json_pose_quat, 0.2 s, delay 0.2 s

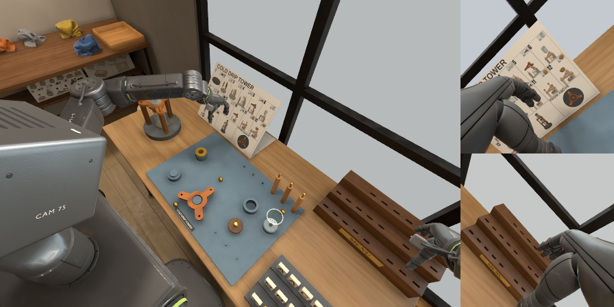R 519 -442 335, 0 0 -100, 100 0 0, 81, tips 13 -10 103, 18 89 104, 3 90 105, -11 90 102, -24 88 86. L 604 239 247, -1 0 -100, -99 11 1, 66, tips 13 0 104, 20 -79 106, 5 -79 106, -8 -34 56, -18 -33 50. Base. Camera 141 -205 820, 48 39 -78, 66 -75 3
{"right": {"position": [0.519, -0.442, 0.335], "rotation": [0.000, -0.707, -0.707, 0.001], "gripper": 0.081, "thumb": [0.013, -0.010, 0.103], "index": [0.018, 0.089, 0.104], "middle": [0.003, 0.090, 0.105], "ring": [-0.011, 0.090, 0.102], "little": [-0.024, 0.088, 0.086]}, "left": {"position": [0.604, 0.239, 0.247], "rotation": [0.004, 0.668, -0.744, -0.003], "gripper": 0.066, "thumb": [0.013, 0.000, 0.104], "index": [0.020, -0.079, 0.106], "middle": [0.005, -0.079, 0.106], "ring": [-0.008, -0.034, 0.056], "little": [-0.018, -0.033, 0.050]}, "base": [0.000, 0.000, 0.000]}

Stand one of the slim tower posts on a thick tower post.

{"right": {"rotation": [0.001, -0.707, -0.707, 0.001]}, "left": {"position": [0.608, 0.126, 0.227], "rotation": [0.004, 0.652, -0.758, -0.002], "gripper": 0.067, "thumb": [0.013, 0.001, 0.104], "middle": [0.005, -0.080, 0.106], "ring": [-0.008, -0.034, 0.055], "little": [-0.017, -0.033, 0.050]}}
